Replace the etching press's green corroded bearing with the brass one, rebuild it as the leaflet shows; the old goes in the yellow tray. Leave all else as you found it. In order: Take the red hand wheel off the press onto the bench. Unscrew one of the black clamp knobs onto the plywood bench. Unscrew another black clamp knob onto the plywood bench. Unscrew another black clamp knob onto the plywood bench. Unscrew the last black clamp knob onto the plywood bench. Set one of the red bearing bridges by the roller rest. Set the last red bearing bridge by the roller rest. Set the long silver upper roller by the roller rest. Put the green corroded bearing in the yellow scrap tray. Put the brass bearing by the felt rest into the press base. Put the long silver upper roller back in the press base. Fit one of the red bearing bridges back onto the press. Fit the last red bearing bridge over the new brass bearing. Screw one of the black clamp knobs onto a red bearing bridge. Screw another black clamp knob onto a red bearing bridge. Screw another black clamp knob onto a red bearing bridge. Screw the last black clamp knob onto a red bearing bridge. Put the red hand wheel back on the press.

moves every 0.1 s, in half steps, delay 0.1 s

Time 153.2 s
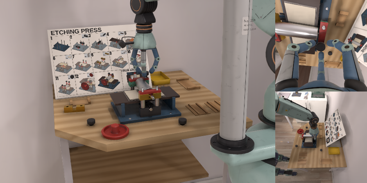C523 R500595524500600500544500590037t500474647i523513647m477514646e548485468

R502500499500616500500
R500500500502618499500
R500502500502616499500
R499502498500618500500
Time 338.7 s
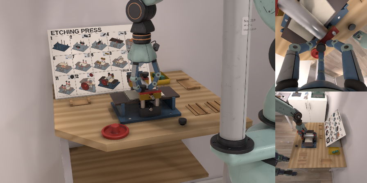C523 R497597487500600500560500420030t500477647i520511646m481511647e548474451

R500502500500476500500i496498500
Rt500503499i496498498m505497498
Rt500505497i493496496m509495495
R500500500500508500500
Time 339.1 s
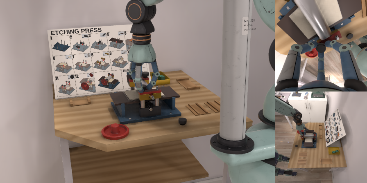C523 R497597487500600500568500427024t500480646i517510646m483510647e548474451

R500498500500550500500t500506497i493496496m509495495
R500498500500594500500m509494496
R501498502500614500500t500507497i491496496
R501498502500618500500t500508497i490496496m510492495
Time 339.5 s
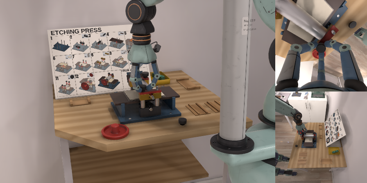C523 R497597487500600500516500401023t500481646i517509646m484511646e548474451

R500498500502618499500i489495495m512491494
R500498500502618499500t500508496m512490493
R502498499500618500500
R503498501500618500500
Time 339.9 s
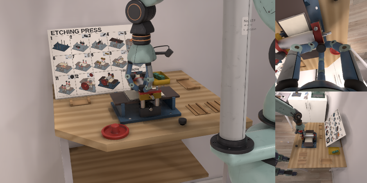C523 R497597486500600501432500427022t500481645i517510646m484510646e548474451

R501498502500618500500
R500498500500618500500
R503498501500618500500
R503498501500618500500
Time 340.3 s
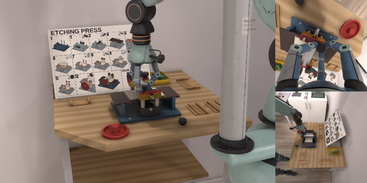C523 R497597487500600500402500518022t500481645i517510646m484510646e548474451

R502498499500618500500
R502498499500618500500
R502498499500618500500
R502498499500618500500
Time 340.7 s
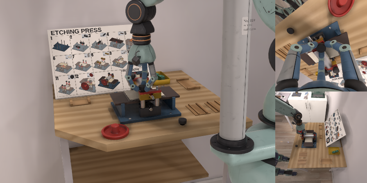C523 R497597487500600500443500582022t500481645i517509646m484510646e548474451

R502498499500618500500m510490494
R502498499500616500500
R502498499502618499500
R502498499502618499500
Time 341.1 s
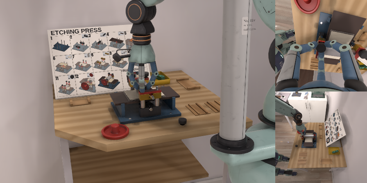C523 R497597487500600500530500595022t500481645i517509646m484510646e548474451

R500498500500618500500
R500498500500620500500
R500498500500616500500
R500498500500616500500t500507497i492497496m508493495
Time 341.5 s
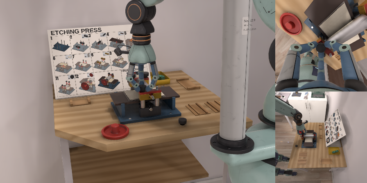C523 R497597487500600500597500525022t500480645i517509646m484509646e548474451

R500498500502618499500t500502499i497499499m503497499
R500498500502610499500t500499500i501500500m499501500
R500498500500568500500t500497500i503502500m498502500
R500500500500522500500t500495500i504502500m496502500
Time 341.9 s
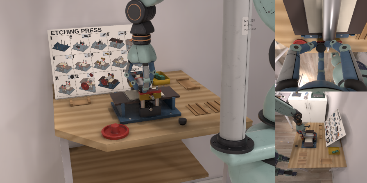C523 R497597487500600500593500464026t500478646i518510646m482511647e548474451

hold
Rt500499500
R500500500500492500500t500499500i502502500m497501500
R500496500500450500500t500499501
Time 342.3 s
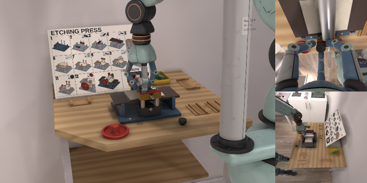C523 R497597487500600500594500465033t500475646i522511646m479512647e548474451

R500492500500406500500t500498501i502502501m498501500
R500494500500386500500
R500498500498382501500
R500500500498382501500
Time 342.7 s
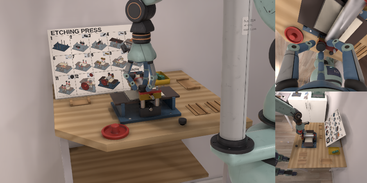C523 R497596487500600500591500542037t500474647i523513647m477513647e549473451

R500500500500382500500
R500500500500382500500
R500500500498382501500
R501500502498384501500
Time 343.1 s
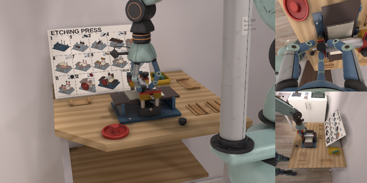C523 R497596486500600500524500597037t500474647i523513647m477513647e549473451

R501500502500382500500
R500500500500380500500
R499500498500382500500
R500500500500382500500
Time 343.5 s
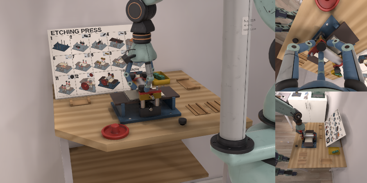C523 R497596487500600501430499572037t500474647i523513647m477513647e549473451

R500500500500382500500
R500500500499382498500
R500500500499382498500
R500500500500382500500
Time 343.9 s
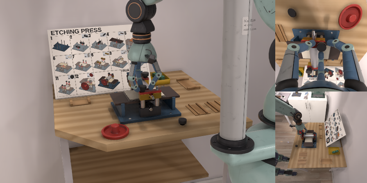C523 R497596487500600500401500489037t500474647i523513647m477513647e549473451

R500500500498384501500
R500500500500384500500
R500500500500382500500
R500500500500384500500
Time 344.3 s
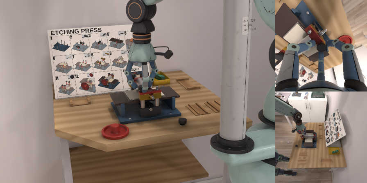C523 R497596487500600500447500415037t500474647i523513647m477513647e549473451

R500500500500382500500
R500502500500382500500
R500504500500384500500t500505500i495497500m504498500
R500504500500382500500
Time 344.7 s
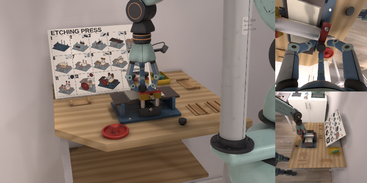C523 R497597487500600500533500406033t500476647i522512647m478512647e549473451

R500504500500390500500t500505500i495497500m504498500
R500502500500434500500t500504500i496498500m504497500
R500500500500478500500t500503499i495498498m504498498
Rt500509496i488493494m511494495
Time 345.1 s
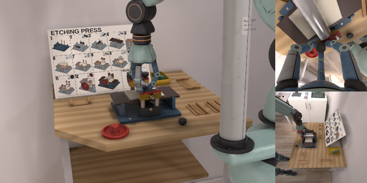C523 R497597487500600500569500427024t500480647i517510646m482510646e548474451

Rt500516492i481489488m519489489
R500500500500508500500t500519491i478487486m523487486
R500500500500550500500t500512494i485492491m516491491
R499498498500594500500i485493493m515491492
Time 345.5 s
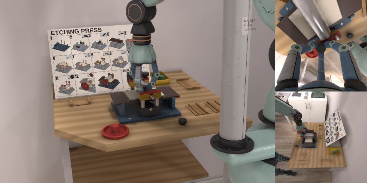C523 R497598487500600500556500417021t500482646i516508645m484511646e548474451

R500498500500612500500t500512494i484493491m516489491
R500498500500614500500t500514493i481491489m518488489
R500498500500616500500t500516492i479490487m520486487
R500498500500616500500t500517492i478489487m521485487
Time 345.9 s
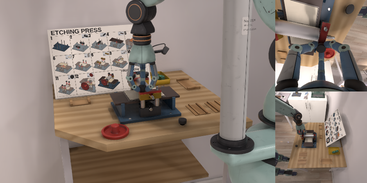C523 R497598487500600500462500407021t500482645i516508645m484510646e548474451

R500498500500614500500i478490487
R500498500500616500500
R500498500500616500500
R501498502500616500500
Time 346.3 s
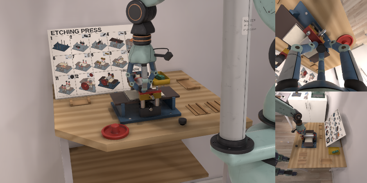C523 R497598486500600500408500460021t500482646i516508645m484510646e548474451

R501498502500616500500
R501498502500616500500i476491486m520484486
R500498500500614500500i474494486m517481486
R500498500500608500500i472498486m514479487
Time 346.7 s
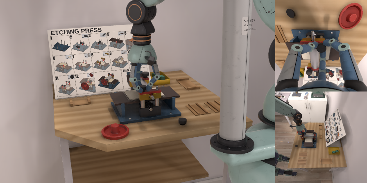C523 R497598487500600500415500553021t500482646i519503645m489515645e548474451

R500498500500570500500i471500486m512476487
hold
Rt501517491i472502487m509472487
Rt501517491i474503488m509471487
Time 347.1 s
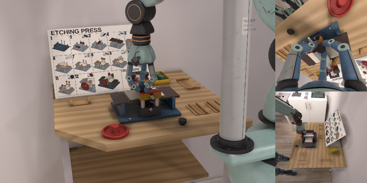C523 R496598486500600500428500569020t500482646i516503645m489516645e548474451

Rt501513493i481499491m509478490
Rt500505498i494500498m504494498
Rt500499500i501499500m500501500
Rt500497500i503501500m497502500
Rt500496500i503502500m495502500
Rt500494500i505507500m491501501
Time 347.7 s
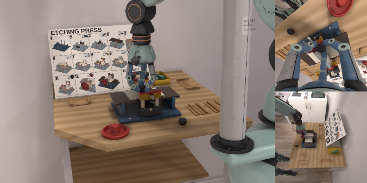C523 R497597487500600500428500569028t500478646i521504645m487518645e548474451

Ri505508500m491497501
Ri503509501m493496501
Ri500505501m496496501
hold
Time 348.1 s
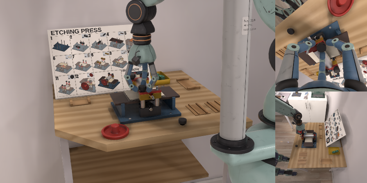C523 R497597487500600500428500569038t500473646i524512646m479515646e548474451

Rm499499500
hold
hold
R500488500
R502476499500496500500
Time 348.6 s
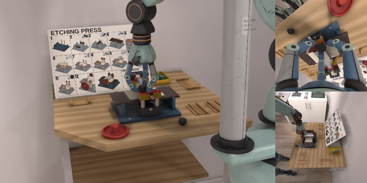C523 R497596487500600500428500569038t500473646i523513646m477514646e549473451

R514470496500474500500
R528472489500448500500
R552484480500424500500
R575502472499408498500
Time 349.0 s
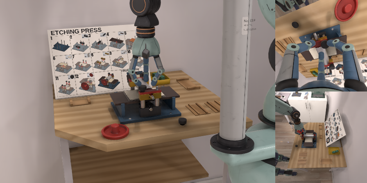C523 R503591484499600501408499539038t500473646i523514646m477514646e555469447

R587520468499404498500
R587536468499408498500
R577554471499414498500
R566566476500422500500
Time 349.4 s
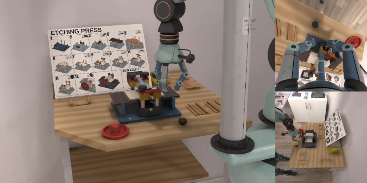C523 R524601477500600500407500463038t500473646i523513646m477514646e562466445

R547572482500434500500
R530572488499448498500
R517558494499466498500
R508536498500482500500
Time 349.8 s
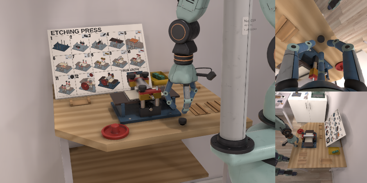C523 R530615474500600500425500434038t500473646i523513646m477514646e556471453

R502516499502492499500
hold
R500498500500500500500
hold
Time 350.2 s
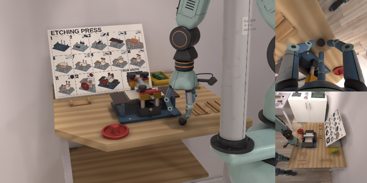C523 R530616474500600500426500432038t500473646i523513646m477514646e555472454

R500500500
R500502500
R498508501
R498516501
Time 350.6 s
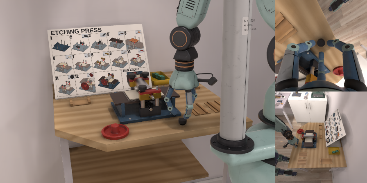C523 R530617474500600500426500432038t500473646i523513646m477514646e554473454

R499526503
R499530503501498502500
R500524500
R502516499
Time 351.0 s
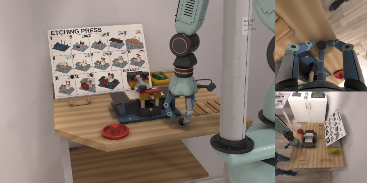C523 R530622475500600500427500432038t500473646i523513646m477514646e551476458

R500508500
R500502500
hold
Rt500504500i496498500m503497500
hold
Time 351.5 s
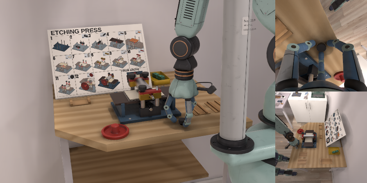C523 R530623475500600500427500432036t500474646i523513646m478513646e550477459

Rt500504500i496498500m503498500
Rt500504500i496498500m504498500
Rt500501500i500499500m501500500
Rt500503499i495497498m505497498
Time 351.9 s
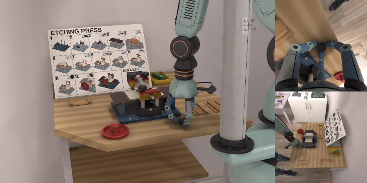C523 R530623475500600500427500432027t500479646i519511646m481511646e550477459

Rt500507497i490494496m509494496
Rt500511495i486492493m513492493
Rt500510496i488493494m512493494
hold
